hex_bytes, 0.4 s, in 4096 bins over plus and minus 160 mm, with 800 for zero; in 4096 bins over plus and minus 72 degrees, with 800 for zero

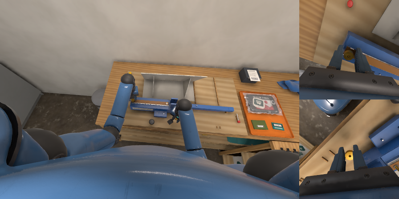R 180 824 278, 0 100 0, -80 0 59, 23. L -123 802 427, 0 100 0, 99 0 17, 32. Base. Camera 1711, 0 89 46, 100 0 0

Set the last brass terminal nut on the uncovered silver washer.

6E0A8C43E7FE7FF8AEFF7800800800800800800A7F800800800
